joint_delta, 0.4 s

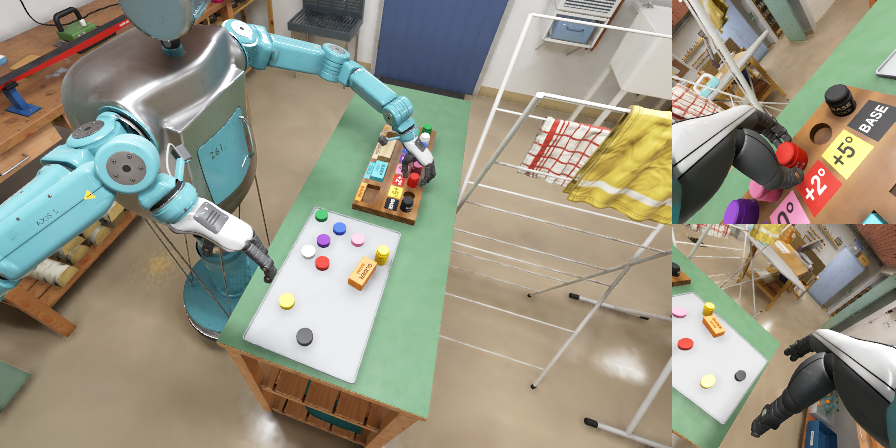R joints 111 89 -71 140 86 -87 51, 368 -330 308, 0 0 -100, 100 0 0, 96, tips 15 -12 123, 21 106 124, 4 106 125. L joints 70 46 -73 82 56 -50 29, 619 271 53, 0 -2 -100, -98 19 0, 42, tips 15 -18 124, 24 -75 126, 6 -75 125. Torso joints 301. Base. Camera 602 -576 797, -17 60 -78, 95 32 4

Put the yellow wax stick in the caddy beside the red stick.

R500501500500500500499500 L526501511535502451519504t500502500i500498500m501498500
